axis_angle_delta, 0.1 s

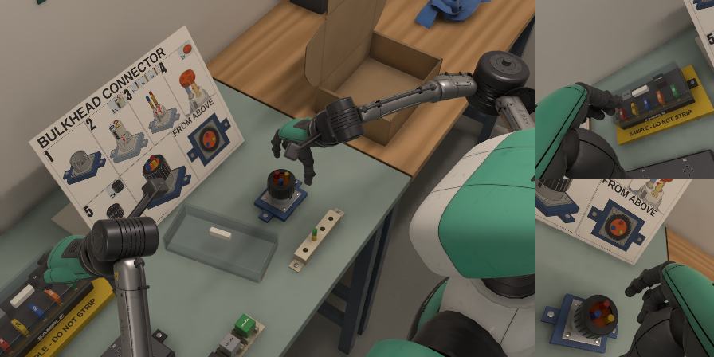R 505 -147 127, 0 1 -100, 98 -20 0, 53, tips 15 0 125, 15 93 125, 7 44 72, -10 41 63, -22 40 56. L 534 319 252, 0 1 -100, -96 -27 0, 96, tips 15 12 123, 21 -106 124, 4 -106 125, -13 -107 122, -28 -104 102. Camera 25 539 1079, 40 -51 -77, -78 -62 0

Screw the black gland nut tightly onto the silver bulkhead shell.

right position: -3.3 -0.6 3.1; rotation: -0.26 0.96 0.12 0.2; gripper: 5.5; thumb: 0.0 -0.1 0.0; index: 0.0 0.1 0.0; middle: 0.0 0.0 0.1; ring: 0.0 0.0 0.2; little: 0.0 0.0 0.1
left position: 0.0 0.0 0.0
